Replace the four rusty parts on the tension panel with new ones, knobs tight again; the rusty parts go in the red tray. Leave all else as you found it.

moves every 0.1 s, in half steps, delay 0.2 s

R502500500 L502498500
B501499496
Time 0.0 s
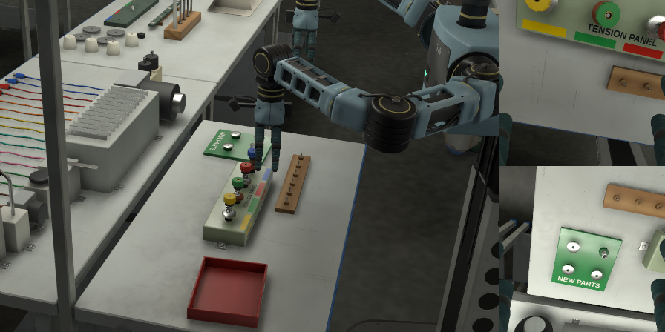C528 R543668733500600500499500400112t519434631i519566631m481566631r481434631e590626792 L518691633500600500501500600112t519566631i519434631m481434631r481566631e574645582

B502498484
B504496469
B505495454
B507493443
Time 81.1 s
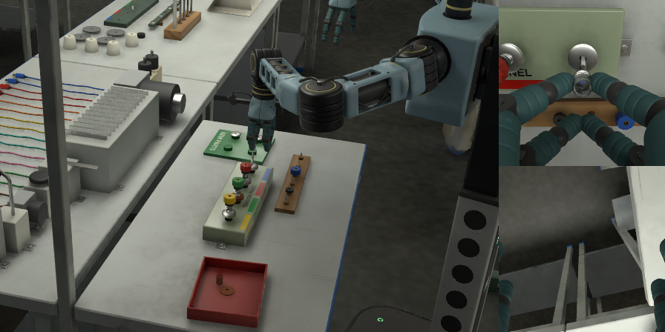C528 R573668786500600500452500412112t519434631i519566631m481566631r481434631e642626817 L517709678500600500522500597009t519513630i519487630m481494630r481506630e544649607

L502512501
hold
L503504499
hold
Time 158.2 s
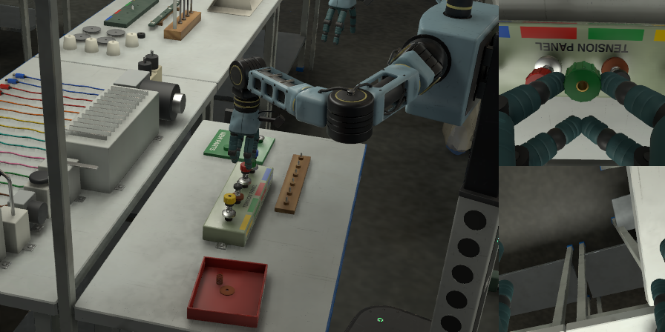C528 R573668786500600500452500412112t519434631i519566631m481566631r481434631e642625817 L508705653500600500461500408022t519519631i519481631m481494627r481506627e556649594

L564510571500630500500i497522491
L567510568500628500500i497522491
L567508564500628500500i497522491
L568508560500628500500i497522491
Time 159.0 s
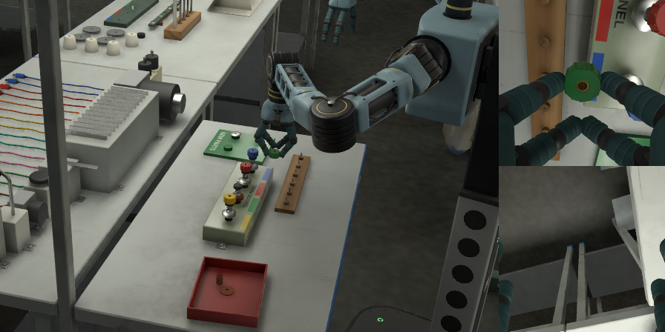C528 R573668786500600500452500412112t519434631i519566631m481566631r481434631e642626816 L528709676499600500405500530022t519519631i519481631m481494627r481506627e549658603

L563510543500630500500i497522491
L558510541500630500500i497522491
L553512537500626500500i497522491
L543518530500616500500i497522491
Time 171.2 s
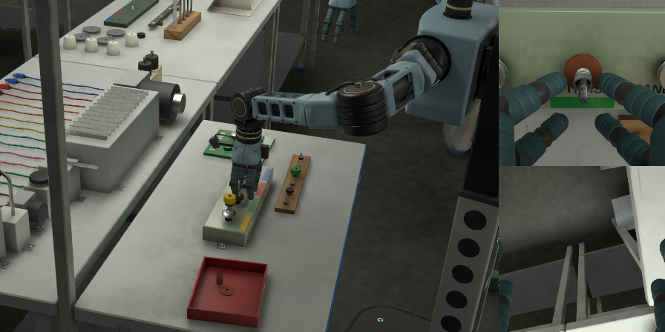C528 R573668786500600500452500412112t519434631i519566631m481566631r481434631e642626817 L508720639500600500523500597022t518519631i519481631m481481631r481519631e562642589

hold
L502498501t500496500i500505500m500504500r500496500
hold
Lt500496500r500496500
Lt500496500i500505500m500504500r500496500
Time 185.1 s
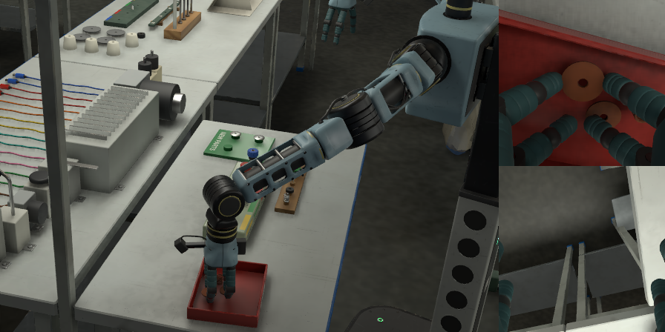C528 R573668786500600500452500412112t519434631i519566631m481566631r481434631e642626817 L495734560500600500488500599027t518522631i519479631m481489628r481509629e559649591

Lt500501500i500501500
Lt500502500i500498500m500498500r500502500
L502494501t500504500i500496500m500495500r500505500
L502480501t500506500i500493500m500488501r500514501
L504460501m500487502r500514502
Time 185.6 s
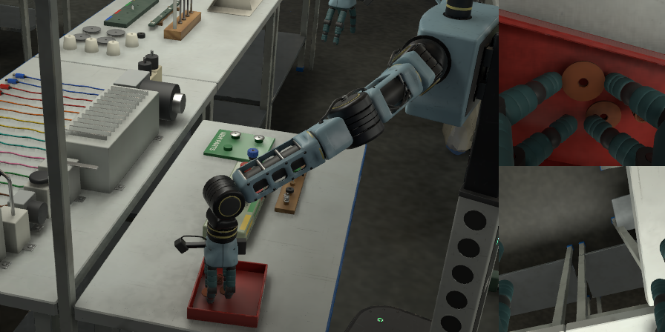C528 R573668786500600500452500412112t519434631i519566631m481566631r481434631e642626817 L495734560500600500488500599031t518524631i519477631m481488628r481510629e559649591

L505442510500502500500t500501500i500497500m500489502r500512502
L509430524500506500500r500507502
L513426555500510500500m500496501r500504501
L517430586500512500500e549442475
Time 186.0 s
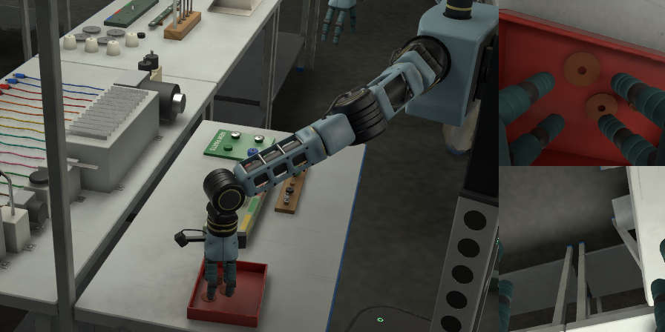C528 R573668786500600500452500412112t519434631i519566631m481566631r481434631e642626817 L495728561500600500489500599041t518529631i519472631m481476630r481524630e562644589

L522438618500514500500r500502500e546448478
L526446638501516498500e541456485
L528452650501518498500e531468490
L527456653503518499500
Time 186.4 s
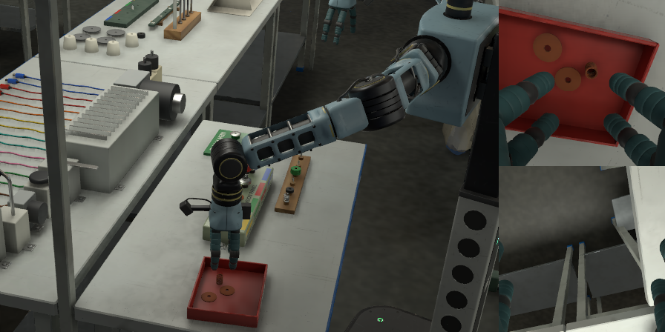C528 R573668786500600500452500412112t519434631i519566631m481566631r481434631e642626817 L498717575499600499496501600040t518528631i519472631m481473631r481527631e570634585

L526456655503518499500
L526456655503518499500
L528458656503518499500
L526462655503516499500
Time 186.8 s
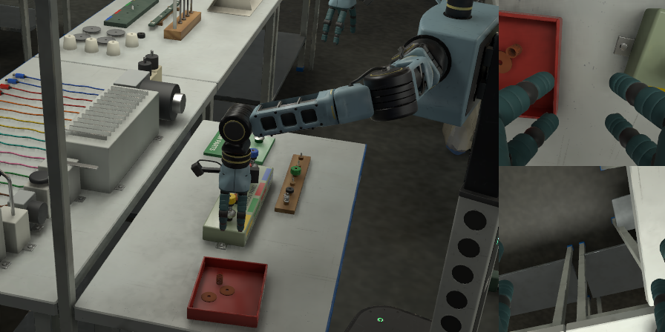C528 R573668786500600500452500412112t519434631i519566631m481566631r481434631e642625816 L502709600500600499506501600040t518528631i519472631m481473631r481527631e573631584

L526472649502516501500
L524484638502516501500
L522506614502514501500
L516526588503510499500
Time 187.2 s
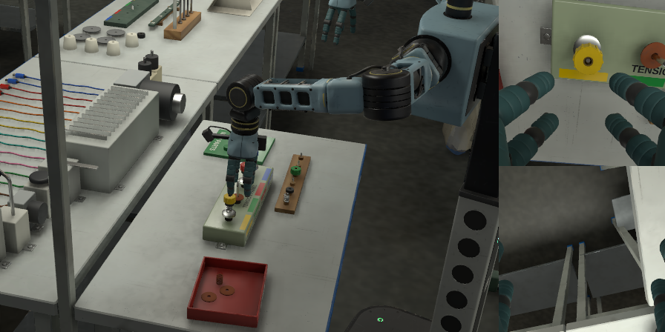C528 R573668786500600500452500412112t519434631i519566631m481566631r481434631e642625816 L505703625499600499515501599040t518528631i519472631m481473631r481527631e569634586

L511550555501508498500
L507566530
L504576512
L503576503502502501500
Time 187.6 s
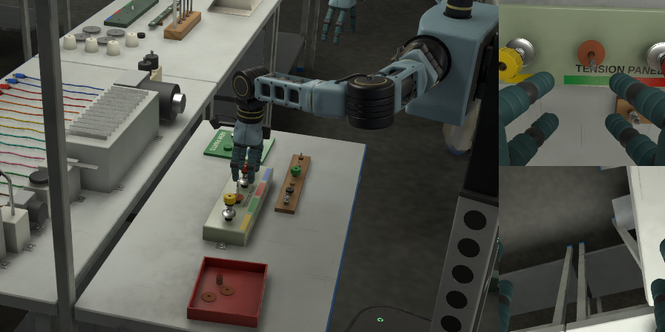C528 R573668786500600500452500412112t519434631i519566631m481566631r481434631e642625816 L508708639500600499522500598040t518528631i519472631m481473631r481527631e563640588

L504570501
L504558501
L502538501
L502518501
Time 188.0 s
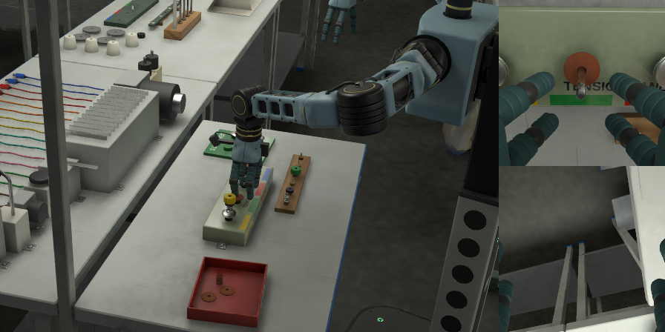C528 R573668786500600500452500412112t519434631i519566631m481566631r481434631e642625817 L508721640500600500523500597040t518528631i519472631m481473631r481527631e561643590

hold
hold
hold
hold
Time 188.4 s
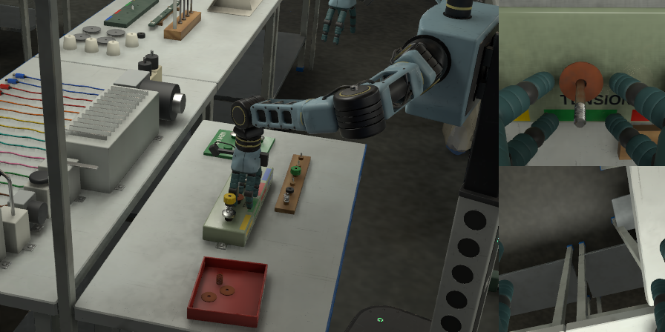C528 R573668786500600500452500412112t519434631i519566631m481566631r481434631e642625817 L508725640500600500523500597040t518528631i519472631m481473631r481527631e561644590

hold
Lt500489500i500511500m500510500r500490500
Lt500497499i500506499m500505499r500495499
Lt500496500i500504500m500504500r500496500
Lm500505500r500495500
Lt500501500
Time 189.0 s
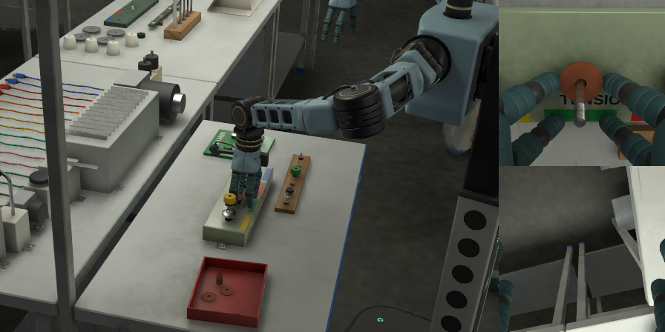C528 R573668786500600500452500412112t519434631i519566631m481566631r481434631e642625817 L508725640500600500523500597031t518523631i519476631m481479631r481522631e561644590

Lt500501500
Lt500497499i500506498m500503499r500497499
Lt500493498i500511496m500506497r500494497
Li500511497
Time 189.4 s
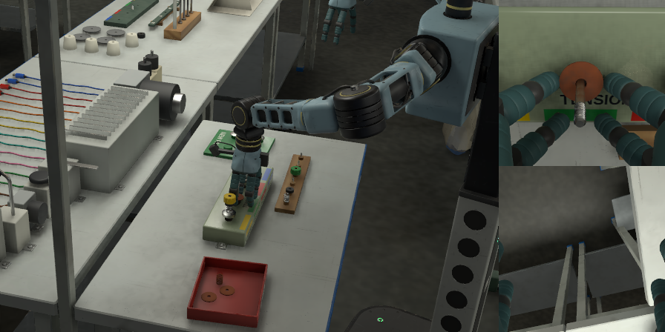C528 R573668786500600500452500412112t519434631i519566631m481566631r481434631e642625817 L508725640500600500523500597031t518523631i519477631m481483631r481518631e561644590

Lt500494499i500511497m500505498r500495498
hold
hold
hold
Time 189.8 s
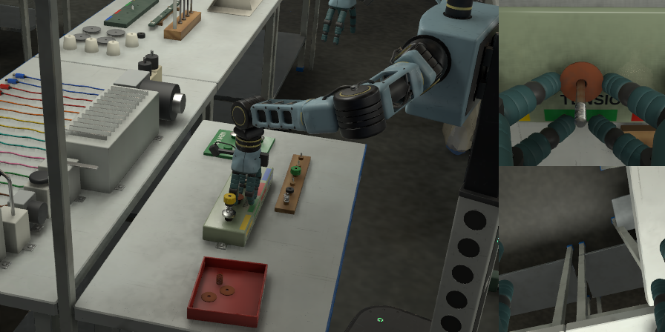C528 R573668786500600500452500412112t519434631i519566631m481566631r481434631e642625817 L508725640500600500523500597027t518521631i519478631m481488628r481512628e561644590

L504482501
L504464501
L504446501
L504438501
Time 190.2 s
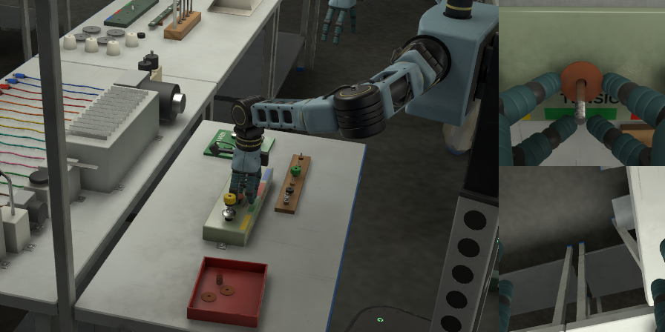C528 R573668786500600500452500412112t519434631i519566631m481566631r481434631e642625817 L508723640500600500523500597027t518521631i519478631m481489628r481512628e561643590

L502434501
L503434499500496500500
L504434495500474500500
L505438487500448500500
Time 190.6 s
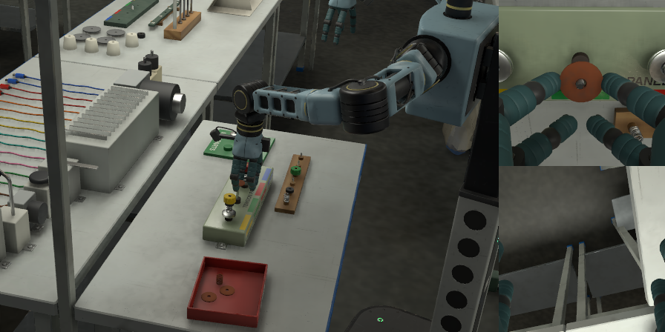C528 R573668786500600500452500412112t519434631i519566631m481566631r481434631e642625817 L508712640500600500522500597027t518521631i519478631m481489628r481512628e563640589

L507450467500424500500
L509468444500406500500e532472486
L507488424500394500500
L505506413501386498500
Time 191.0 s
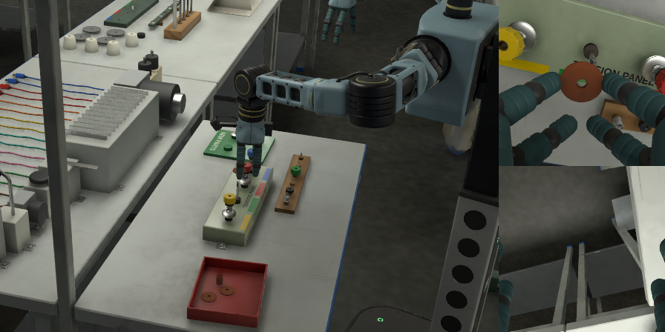C528 R573668786500600500452500412112t519434631i519566631m481566631r481434631e642626817 L508704635499600500486500599027t518521631i519478631m481489628r481512628e567635587

L503518408501380498500
L499526404498378499500
L498530402498378499500
L494532401498378499500
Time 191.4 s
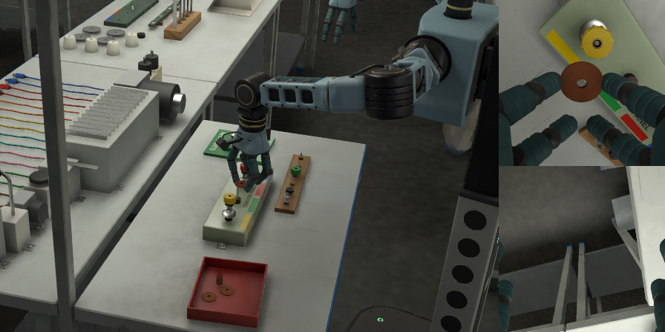C528 R573668786500600500452500412112t519434631i519566631m481566631r481434631e642626816 L509706620500600501427500569027t518521631i519478631m481489628r481512628e573630584

L496532397500378500500
L495532394499378502500e510498497
L494530390497378501500
L495530388498378499500
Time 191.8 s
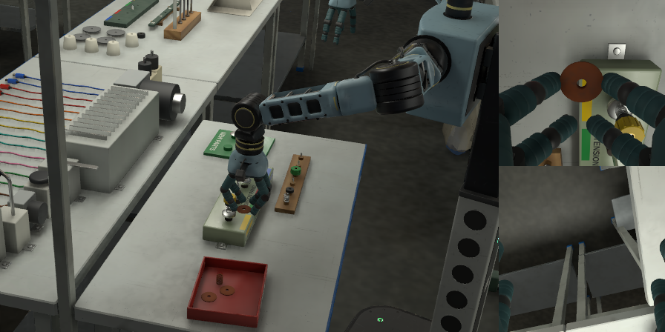C528 R573668786500600500452500412112t519434631i519566631m481566631r481434631e642626817 L507712603500600501400500505027t518521631i519478631m481489628r481512628e576627584

L494530384498378499500
L497534382500380500500
L498538385497382501500
L500544392497386501500
